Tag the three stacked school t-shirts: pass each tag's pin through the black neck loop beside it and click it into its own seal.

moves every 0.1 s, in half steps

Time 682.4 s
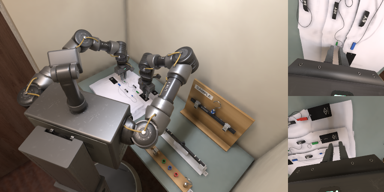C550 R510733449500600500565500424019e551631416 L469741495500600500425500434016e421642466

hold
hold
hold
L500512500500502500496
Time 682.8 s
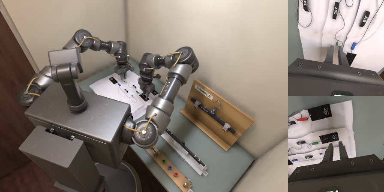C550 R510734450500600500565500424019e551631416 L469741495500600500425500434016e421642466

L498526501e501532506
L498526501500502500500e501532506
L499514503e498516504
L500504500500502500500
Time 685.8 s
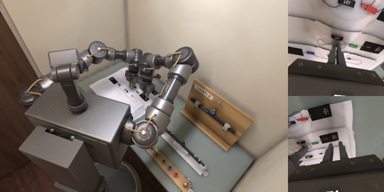C550 R510733449500600500565500424019e551631416 L484743474487598488566500425005e441653455

hold
L500500500
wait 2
L505506504504502495500
L509510507508502493500
L510508508506500494500
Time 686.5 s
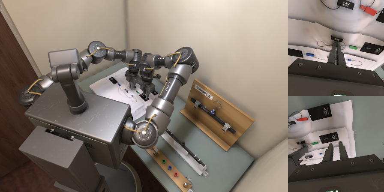C550 R510734449500600500565500424019e551631416 L484744475488599490565500424005e439653456

L510504508502500496500
L511502510
L510502508502500499500
L509504507508500490500
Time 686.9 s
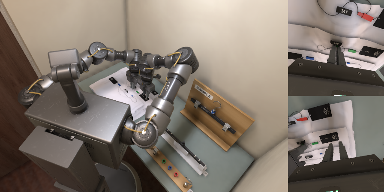C550 R510734449500600500565500424019e551631416 L487745477491599492565500424005e441654455

L506504506516500481500
L505500504513500483500
L501498502507500491510
L503500501502500499507
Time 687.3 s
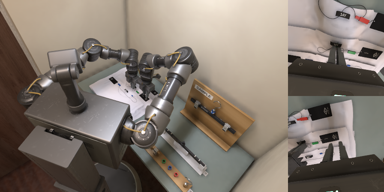C550 R510733450500600500565500424019e551631416 L487745478500600500565500424005e433652461

L503500498500500500500
hold
hold
hold
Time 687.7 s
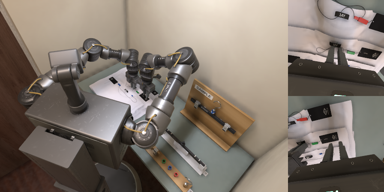C550 R510734449500600500565500424019e551631416 L488745477500600500565500424012e433652461

L498500501
L496500498
L493500492
hold
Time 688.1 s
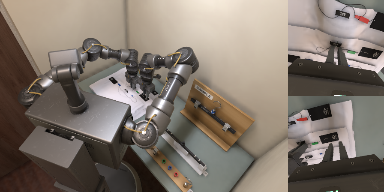C550 R510734449500600500565500424019e551631416 L487745477500600500565500424012e432652461

L495500499500500500488
hold
L500500500
hold
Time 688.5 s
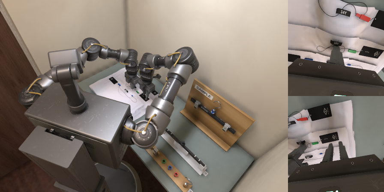C550 R510733449500600500565500424019e551631416 L486745477500600500565500424000e431652462

hold
L504500502
L509500507
L509500507
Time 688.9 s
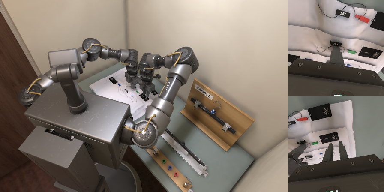C550 R510733449500600500565500424019e551631416 L487745477500600500565500424000e432653461

L505500504
hold
L501500502500500500510
L501500502500500500509
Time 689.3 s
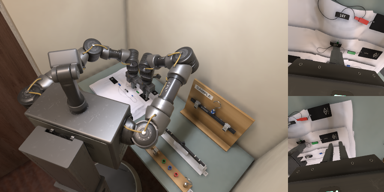C550 R510733449500600500565500424019e551631416 L488745478500600500565500424000e433653460

hold
hold
hold
hold
L499498498
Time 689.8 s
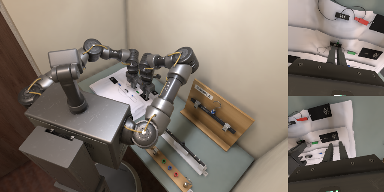C550 R510733449500600500565500424019e551631416 L488745478500600500565500424008e433653460

L498486497
L496474500500500500506
L485468518500506500500
R495502508 L475472541500516500500
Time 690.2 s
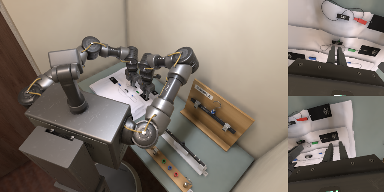C550 R510733449500600500565500424019e551631416 L486741480500600500563500422014e432650461

R476512545 L460476573500528500500
R455524588 L449478601500538500500
R443530614 L438480619500544500500
R443530614 L438484621500544500500
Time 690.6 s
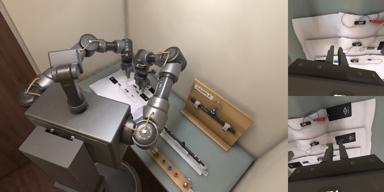C550 R502738467500600499565499424019e539637424 L476737500500600500540500408014e428647462

R452524594 L445486603500538500500e511524498
R463518571 L461488575500530500500
R474514550 L480494540500518500500
R480510537
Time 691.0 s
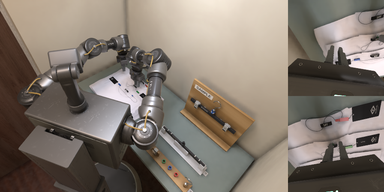C550 R494742480500600499565500424019e522644430 L469734513500600499523499403014e431651462

R490506522
R496502509
hold
hold
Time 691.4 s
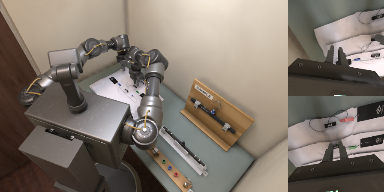C550 R493742482500600500565500424019e519646431 L469735513500600500523500403014e431651462

hold
hold
hold
R504506502500498500493
R508512502500496500500
